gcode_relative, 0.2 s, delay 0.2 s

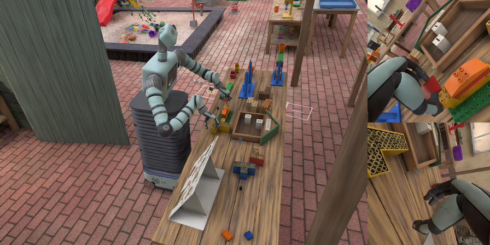R 446 -238 867, 7 -40 -91, 98 17 0, 42, tips 13 12 104, 20 67 105, 5 67 105. L 475 108 867, 0 0 -100, -100 1 0, 17, tips 14 -18 91, 14 -57 92, 5 -38 53. Base. Camera 779 -1589 1946, -29 75 -59, 95 31 -7

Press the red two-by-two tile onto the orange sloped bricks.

T1 G91 G1 X-0.1 Y-0.4 Z-0.1 A0.0 B0.0 C0.0 S42.2
T2 G91 G1 X2.2 Y-7.8 Z-19.4 A0.0 B0.0 C0.0 S2.1
